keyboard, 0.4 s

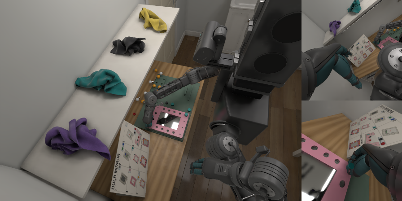R -134 1186 556, 0 100 0, -36 1 -93, 17, tips 14 31 124, 24 62 125, 6 64 125, -10 43 56. L 140 675 120, 0 100 0, 93 0 -36, 96, tips 15 12 123, 21 -106 124, 4 -106 125, -13 -107 122. Base. Camera 1250, -9 84 54, 99 11 0

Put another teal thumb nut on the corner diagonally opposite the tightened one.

R> f4 x15
